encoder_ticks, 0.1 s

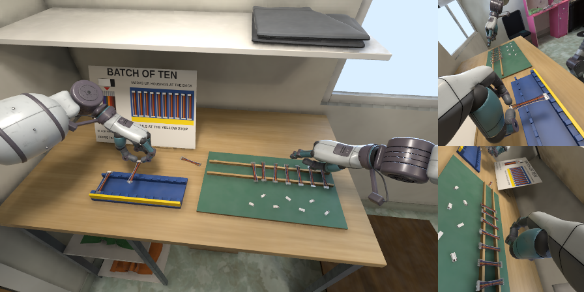R joints 122 77 -125 121 37 -19 18, 643 -323 92, 41 -10 -91, 57 80 18, 0, tips 44 96 117, 40 136 149, 7 50 80. L joints 83 54 -66 86 113 -78 -66, 671 266 77, -18 -5 -98, 4 100 -6, 3, tips 24 -40 134, 27 -72 136, 9 -55 78. Torso joints 469. Base. Head 0 46. Camera 203 0 630, 70 0 -72, 0 -100 0
3437,2927,624,3427,2467,1832,2257,0,44,96,117,40,136,149,7,50,80,2989,2657,1295,3027,3336,1162,1300,3,24,-40,134,27,-72,136,9,-55,78,469,0,0,2048,2047,2568

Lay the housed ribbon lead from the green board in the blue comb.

3437,2927,624,3427,2467,1831,2256,0,44,96,117,40,136,149,7,50,80,2971,2698,1306,3005,3352,1140,1225,0,25,-46,131,28,-67,133,9,-56,78,469,0,0,2048,2047,2568
